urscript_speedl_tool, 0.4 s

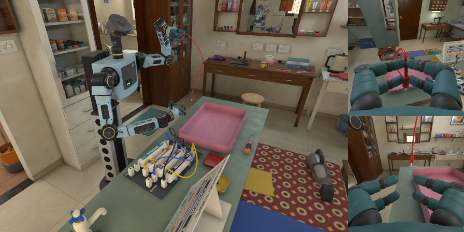R 36 610 1221, 51 0 86, 86 0 -51, 24, tips 19 -20 109, 19 20 109, -19 20 109, -19 -20 109. L 58 203 1397, 72 32 -62, -65 0 -76, 0, tips 19 7 109, 19 -9 108, -19 -12 108, -19 12 109. Base. Camera 764, 0 49 87, 100 1 0

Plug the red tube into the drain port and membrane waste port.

speedl(in_tool([0.000, 0.000, 0.000, 0.00, 0.00, 0.00]), a=5) # right
rq_move(199) # right
set_thumb([0.000, 0.000, 0.000]) # right
set_index([0.000, 0.000, 0.000]) # right
set_middle([0.000, 0.000, 0.000]) # right
set_ring([0.000, 0.000, 0.000]) # right
speedl(in_tool([0.000, 0.000, 0.000, 0.00, 0.00, 0.00]), a=5) # left
rq_move(255) # left
set_thumb([0.000, 0.000, 0.000]) # left
set_index([0.000, 0.000, 0.000]) # left
set_middle([0.000, 0.000, 0.000]) # left
set_ring([0.000, 0.000, 0.000]) # left
set_base([0.000, 0.000, 0.000])
